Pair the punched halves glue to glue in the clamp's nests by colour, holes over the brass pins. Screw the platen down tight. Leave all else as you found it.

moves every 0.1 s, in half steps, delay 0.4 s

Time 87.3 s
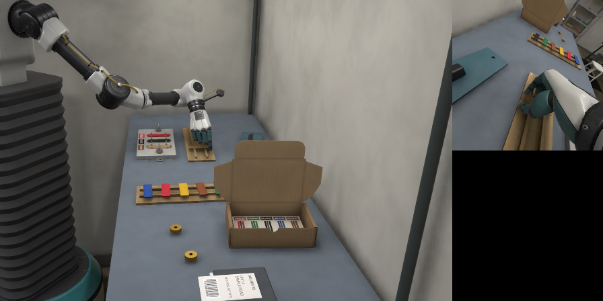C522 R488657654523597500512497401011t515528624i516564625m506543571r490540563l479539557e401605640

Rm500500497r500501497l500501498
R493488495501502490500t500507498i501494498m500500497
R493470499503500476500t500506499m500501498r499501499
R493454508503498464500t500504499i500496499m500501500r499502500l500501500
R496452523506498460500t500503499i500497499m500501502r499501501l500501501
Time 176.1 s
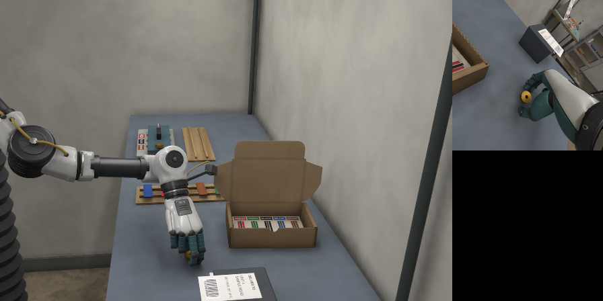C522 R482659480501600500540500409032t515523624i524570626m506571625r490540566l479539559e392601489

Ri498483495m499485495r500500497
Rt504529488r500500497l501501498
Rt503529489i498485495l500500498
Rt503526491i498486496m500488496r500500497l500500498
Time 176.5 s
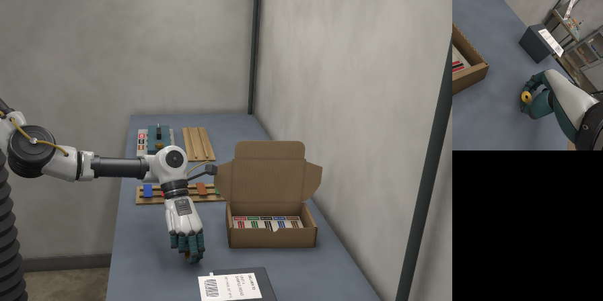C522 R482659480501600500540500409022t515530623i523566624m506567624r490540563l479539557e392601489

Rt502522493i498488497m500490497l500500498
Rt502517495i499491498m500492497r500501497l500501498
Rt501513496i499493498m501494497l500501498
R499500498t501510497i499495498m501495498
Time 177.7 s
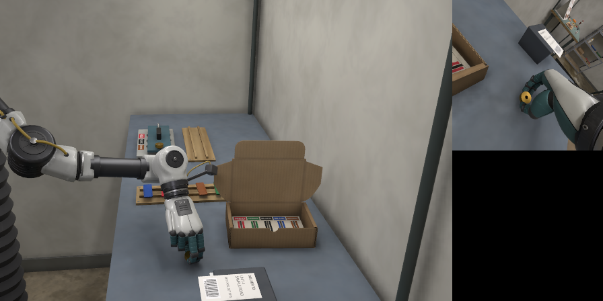C522 R482659480501600500540500408023t515529624i523566625m506566625r490542557l478542551e392601489

R494424515500494500500t502516495i498491498m499492497
R488434541500484500500t502515496i499492498m499493498
R480456575498468501500t501514496
R474476606499454503500t501513496i499493498m500494498
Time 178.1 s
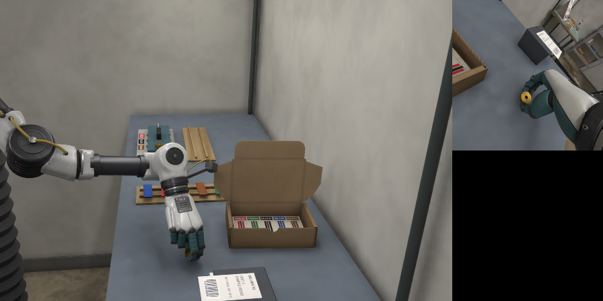C522 R483655480501600500540500408022t515529624i524566625m507566625r490543556l478542551e392599487

R471490621501446502500t501512497
R470496624500446500500t501511497
R469500627500446500500m500495498
R470498628500446500500t501511497i499494498
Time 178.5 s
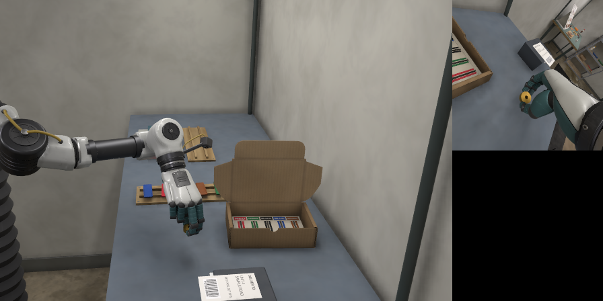C522 R480642490501600499554499416022t515529624i524566625m506566625r490543556l478542551e390595478

R471498626503444501500
R470498624503446501500
R470498624500446500500
R470500624500446500500t501513497i499493499m500494498
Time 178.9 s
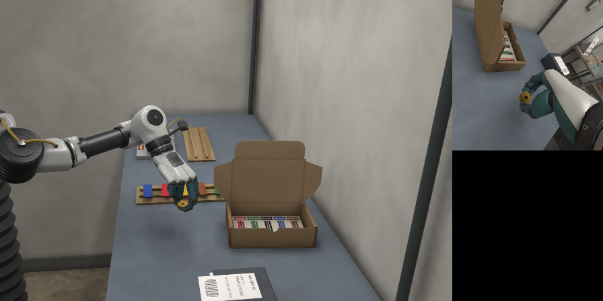C522 R474641512500600499579499438022t515528624i524566625m506566625r490543556l478542551e387601482

R470500624500446500500t501514496
R470498624502444499500
R469498627500444500500t501512497
R469498627500444500500t501511497i499494498m500495498
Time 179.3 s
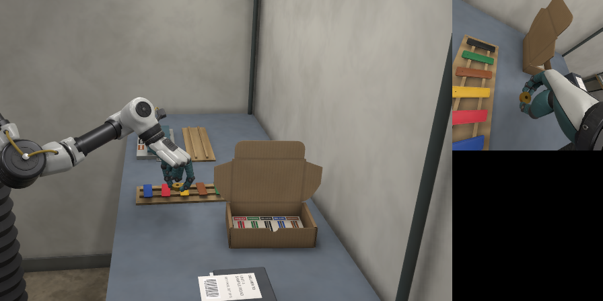C522 R468640540500600500597500477022t515528624i524566625m506566625r490543556l478542551e381614500

R470498624500446500500t501509497
R469500622502446499500t501509498m500496499
R470500624502446499500i499495499
R470500619500448500500t501514496i499494498m500495498
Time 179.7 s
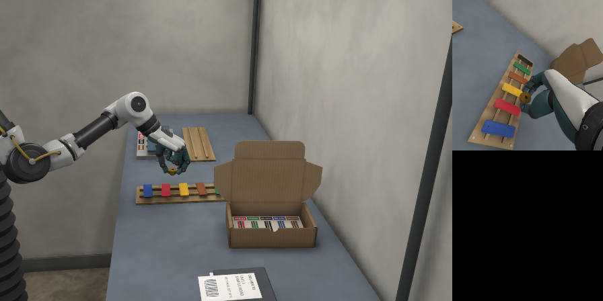C522 R462640566500600500599500515022t515529624i524566626m506566625r490543556l478542551e377619518

R472498618500448500500i499493498m500494498
R476498593500458500500
R486498553502476499500t501513497
R494500517
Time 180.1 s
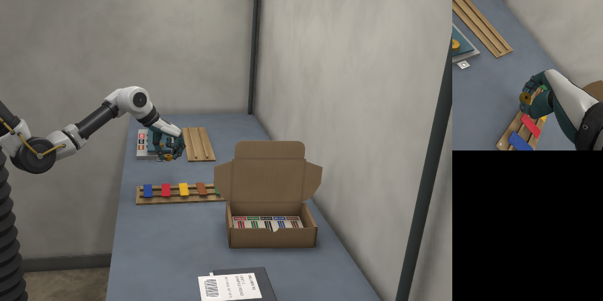C522 R456640587500600500588500547023t515528624i524565625m506566625r490543556l478542551e374619532

hold
R497502499500500500500
Rt501511497
Rt501510498i499494499m500495499
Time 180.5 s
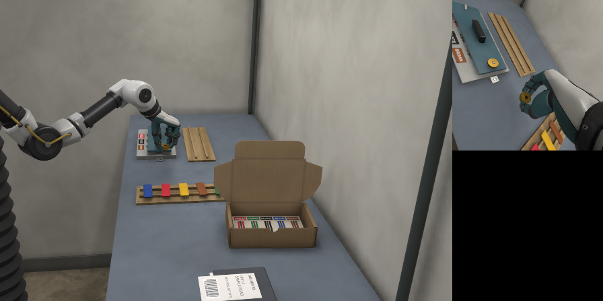C522 R452639606500600500572500570022t515529624i524566625m506566625r490543556l478542551e374616545

Rt501509498
Ri499495499 B505503504
Rt501508498m500496499 B513509511
Rt501506499i499496499m501497499 B522515519
Rt501505499i499497499m501498499r500499501l501500501 B530521526
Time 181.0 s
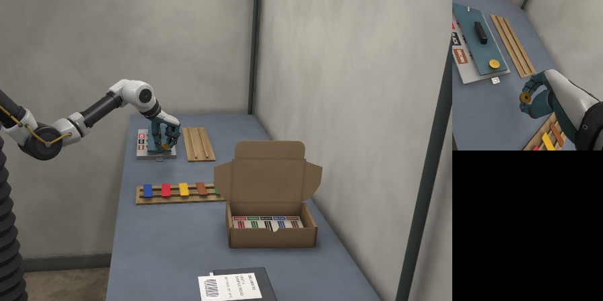C522 R452639607500600500571500570022t515528624i524565625m506566625r490543556l478542551e374616545

Rt501504499i499498499r500499502l501499502 B537526532
Rt501504499m500499499r500499503l501499503 B542530537
Rr500499503 B544532539
R498500501t501508498i500497499m499497499 B544532539
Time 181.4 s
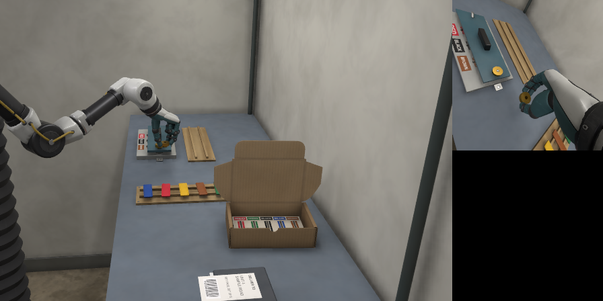C522 R451639616501600501569499572023t515528624i524565625m506566626r490543556l478542551e374616553

Rt501512497i500495499m500495498r500500499l500500499 B543531538
Rt501514496i499493498m500494498r500501498 B539528535
Rt501514496i499492498m500493498r500501497l500501498 B534524530
B527518524
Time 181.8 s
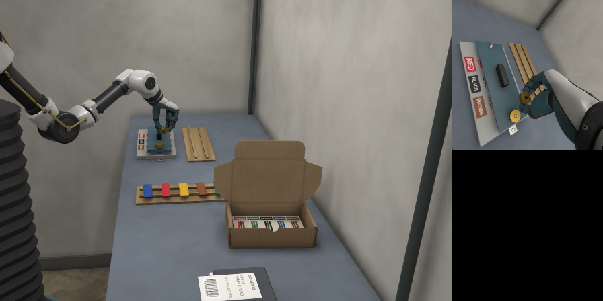C522 R445639652500600500561500579024t516527624i523566625m507566625r490542559l479541554e376616581

Rr500501498l500501499 B518512517
Rt500512497i499493499m500494498l500500499 B509506508
hold
Rt500511497i499494498m500495498
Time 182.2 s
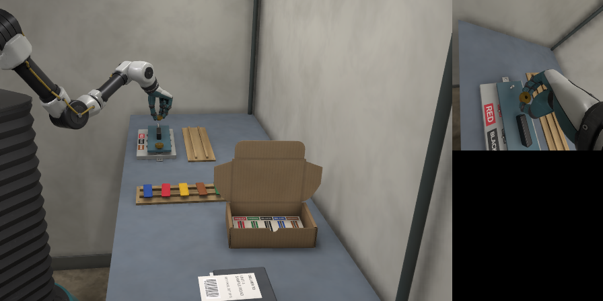C522 R435639691501600500552500585022t516528624i524566625m507566625r490542557l478541552e375616611

Rt501509498i499495498m500496498
Rt501507499i499496499m500497499
hold
Rt501509498m500496499
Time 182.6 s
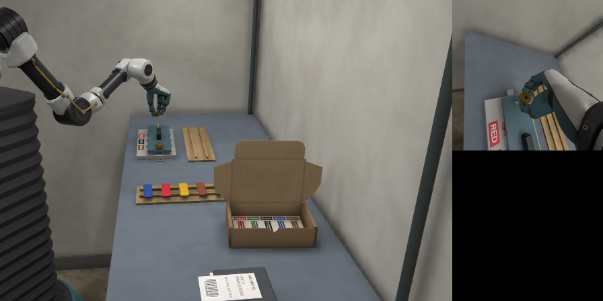C522 R433639696501600500550500586022t515528624i524565626m507566625r490543556l478542551e375616614

Rt501508498
Rt501506498i499496499m500497499
Rt501505499i499497499r500500501l501500501
Rm500498499r500499502
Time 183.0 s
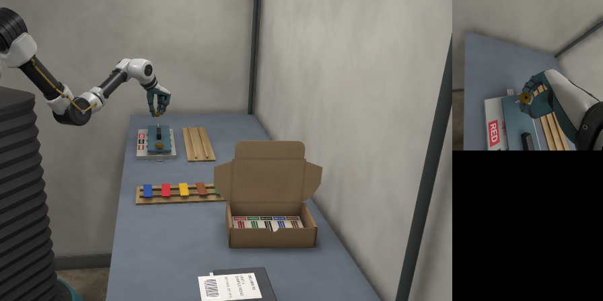C522 R433639697500600500550500586023t515528624i524566625m507566625r490543556l478542551e375616615

Rt500507499i499496499m500497499l501499502
R503504494t500509498m500496499l500500501
R505504493r499501499l500500499
R505504493t501508498m500497499
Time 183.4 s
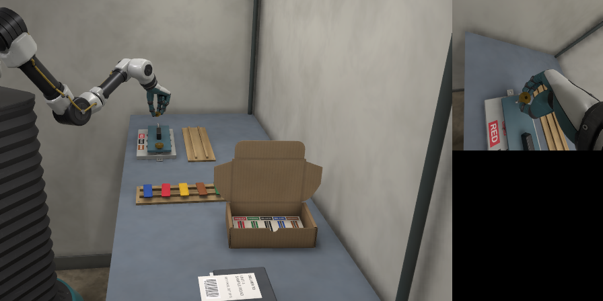C522 R433639697501600500550500586024t516527624i524566625m507566625r490543557l478541551e375616615

Rt501507498
Rt501506499
Rt500506499r500499501l500500501
Rt500507498
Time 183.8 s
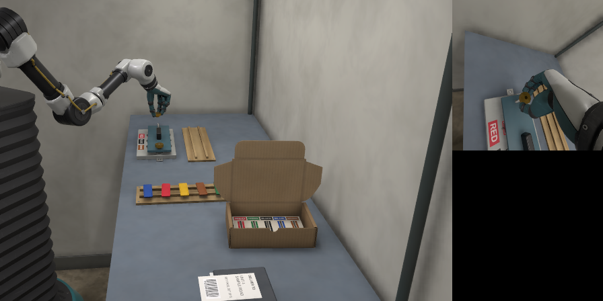C522 R433639696501600500550500586023t515528624i523566625m507566625r490543557l478541552e375616614

Rt500507498
Ri500497499
Rt501508498i500496499
Rt501510498i500495499m500496499r500501499
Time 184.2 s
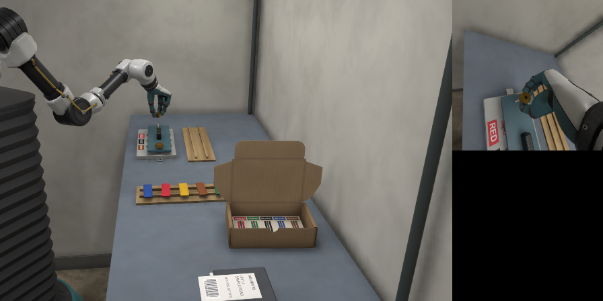C522 R433639696501600500550500586023t516527624i523566625m507566625r490543557l478541552e375616614

Rt501511498l501500499
R503502496i499495499r500501498
Rt501508498
R503504496t500505499i499496499m500496499
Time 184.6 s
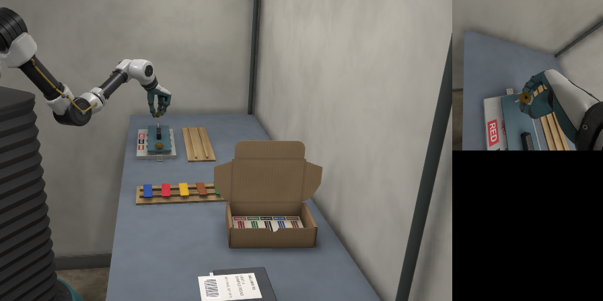C522 R433639696501600500550500586023t515528624i524566625m507566625r490542558l478541552e375616614

R503514496502500499500t500503499i499497499m500497499r500499501l500500501
R503524496504500500500t500503499i499498499m500498499r500499502l500500502
R502530495506500499500t501503499r500499503l500499503
R502526495t501505499r500499503l501499503
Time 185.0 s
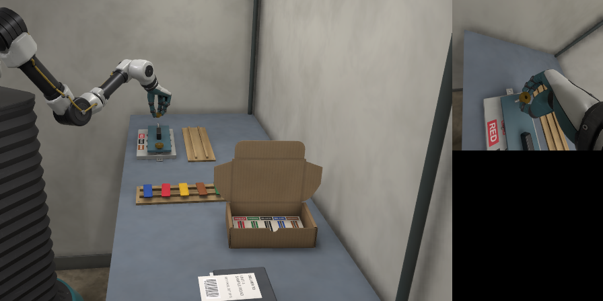C522 R434640696501600500550500586023t515528624i524566626m507566625r490543556l478541551e375616614

R503522496t501509498i500496499m500497499l501500501
R504514498502500499500t501514497i499494499m499495498r500500499l501501499
R501510497i499493499m499494498r500501497l500501498
R500508496
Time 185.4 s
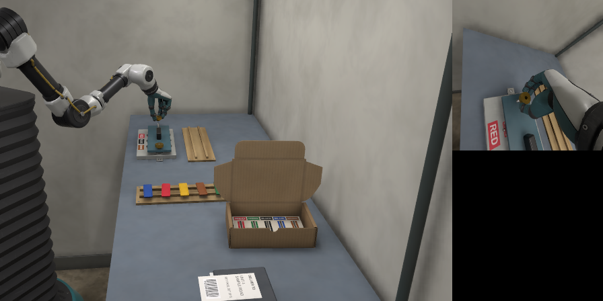C522 R434645696501600503550497586024t516527624i523566625m507566625r490542559l478540554e374618612

R500510496t500510497i499494498m500495498r500501498l500501498
R501512497t500507498i499495498r500501498
R500512496t500505499i499496499m501497499l500500499
Rt500507498r499500500
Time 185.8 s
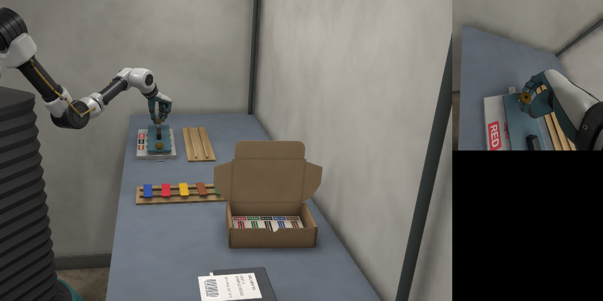C522 R434646696502600504550496586022t516529624i524566626m506566625r490542558l478541553e374618611

Rt501512497i499494499m500495499
Rt501513497m500494498
Ri499493498r500500499
R500508496t501512497
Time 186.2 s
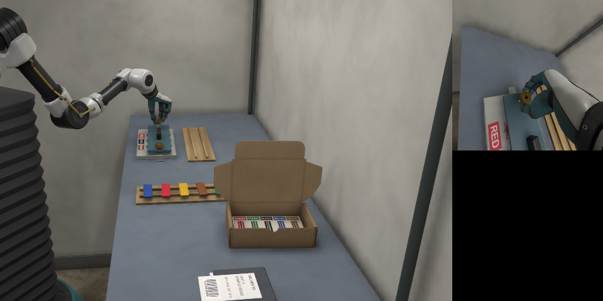C522 R434647696502600504550495586023t515528624i523566625m506566625r490543556l478542551e374618611

R500506496t501511497
R500502496i499494498
R499500494t501510498r500501500
Rt501511497
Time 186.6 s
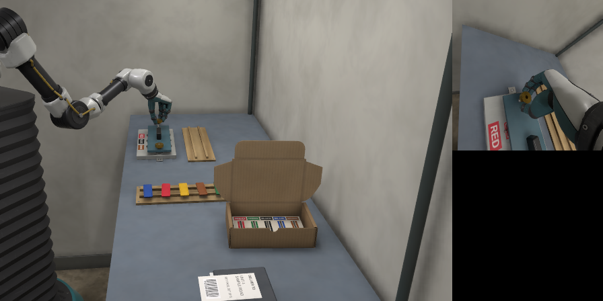C522 R434647696502600504550496586022t515528624i523566625m506566625r490543556l478541551e374618611

R500504496t501512497
R501506497
R501510497
hold
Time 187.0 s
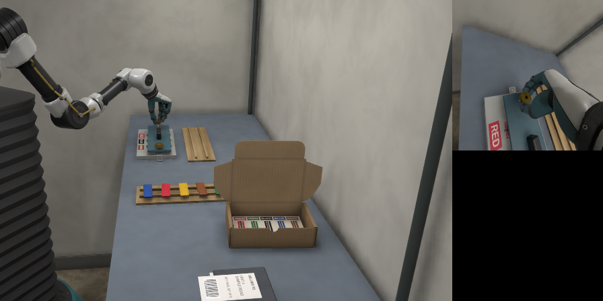C522 R434647696502600503550496586023t515528624i523565625m507566625r490543556l478541551e374618611

hold
R501502497t501511497i500495499m500495498
hold
hold
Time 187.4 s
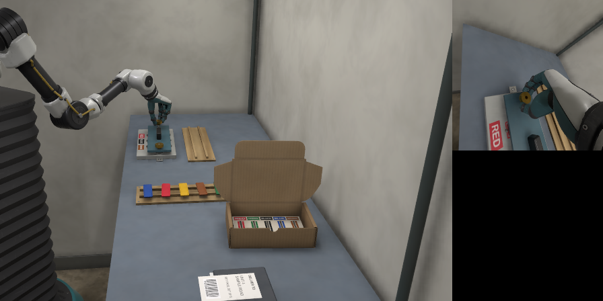C522 R434648696502600503550496586022t515528624i523565625m507566625r490543556l478541551e374618611

hold
hold
R503500494
hold
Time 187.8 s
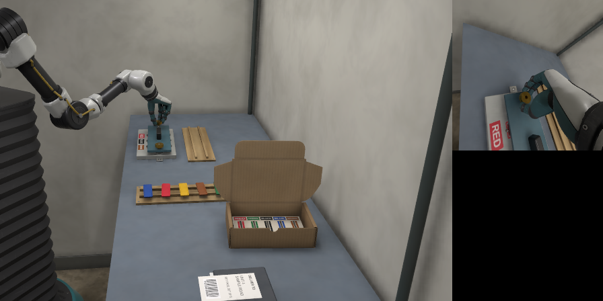C522 R434648696502600503550496586022t515528624i524566625m507566625r490543556l478541551e374618611

R503502494t501510498
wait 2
R503506496t500509498m500496499
R503508496
R502512495t500508498
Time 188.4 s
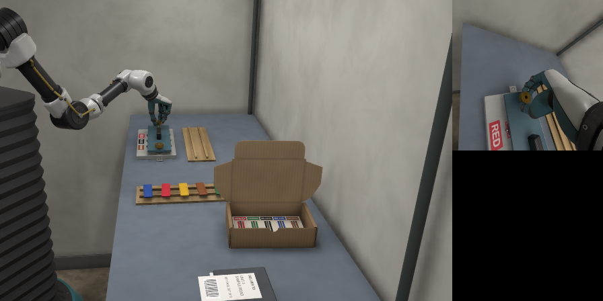C522 R434648696502600504550496586022t516528624i524566625m507566625r490543556l478541551e374618611

R500510496502506499500i499496499
R503508496500540500500t499507498m499497499
R503508496500578500500
R501506497498600501500r500499501
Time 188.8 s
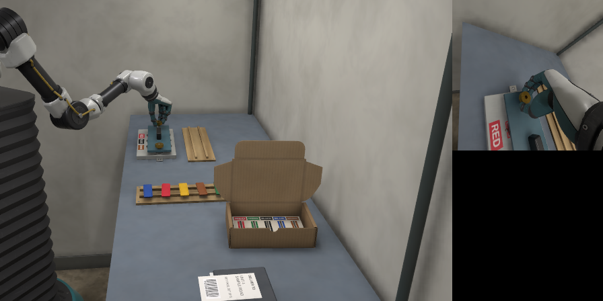C522 R434649696502600504550496586023t516528624i524566625m507566625r490543556l478541551e374618611

R499506498499598498500t500507498i499496499
R501504497499566498500t500502500i500499500m500499500r500500499
R503504496499528498500t501499500i500502500m500501500r500501499
Rt501497500i500504500m500504500
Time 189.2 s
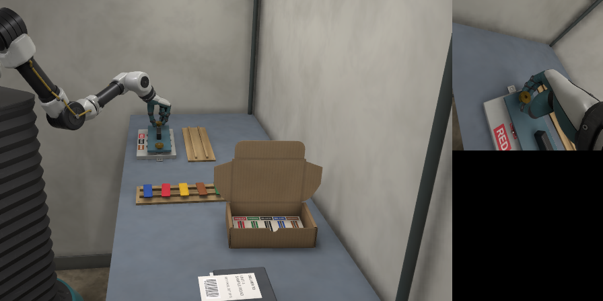C522 R434650696502600503576496564023t516528624i524566625m506565625r490543556l478541551e366619616

Rt501498500
hold
R503500496
R519500480498500505500
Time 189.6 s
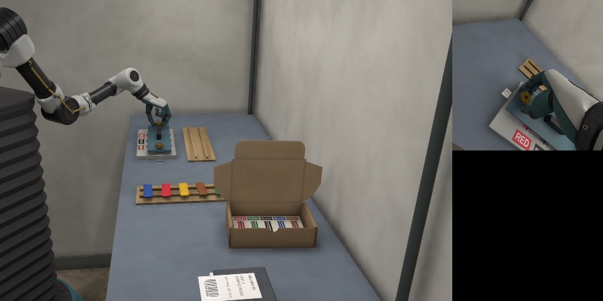C522 R434650696504600501595496531026t516525624i525567625m506565625r490543556l478541551e363617622

R533498473498500508500
R517498514498498508500
R484500562
R449500558t503503500
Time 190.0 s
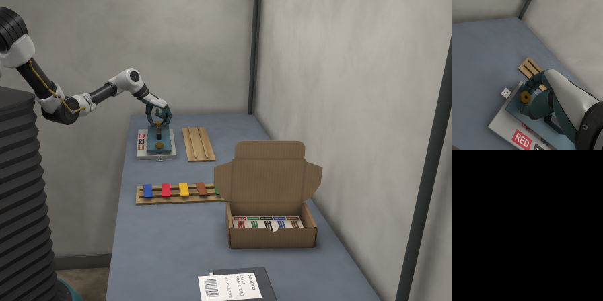C522 R435650695504600501595496531030t516524624i524569625m506569625r490543556l478541551e364617621

R441498514t509509499
R470504446t503505499r500499502l500500501
R514502410502498499500t500501500r500500503l500499504
R551506426m499491498r500500503
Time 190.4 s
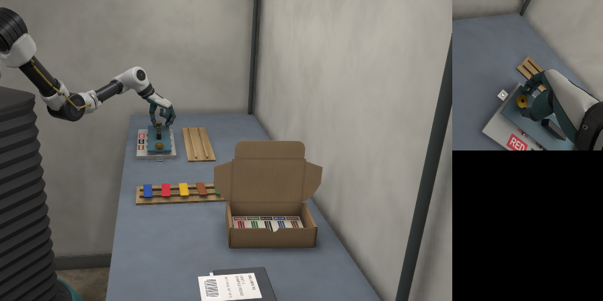C522 R435650700499600499595501532037t511517625i524570625m506569625r490543556l478541551e365612627

R555508476i497493499m499489497r500500502l501499502
R527502549i498494499m500498499r500500502l501500501
R485502584498498501500t499499500i499499500m500501500l501499503
R449500560m500502501r500500502
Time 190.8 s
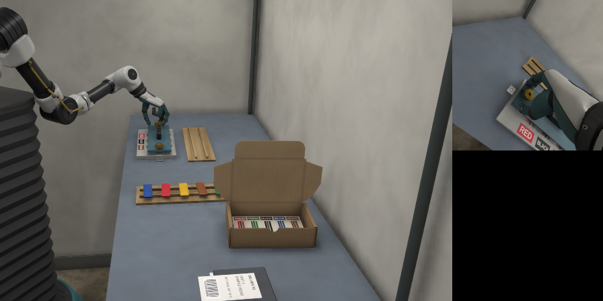C522 R431649695500600501594500533037t517525624i527577626m507578627r490542558l478541552e362618620

R442498511502498499500t509508500r500500502
R474502441t503504500l500500502
R518502408r500500502
R552506428498500501500t499500500m498491498r500499501
